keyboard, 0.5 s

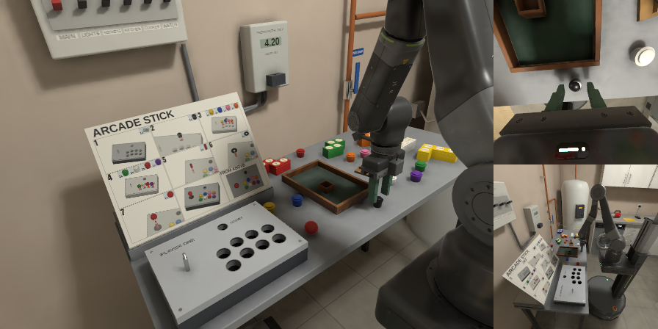R 316 464 664, 0 100 -1, 84 0 54, 43. Base. Camera 1305, -4 46 89, 100 9 0

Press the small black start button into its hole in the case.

> f7
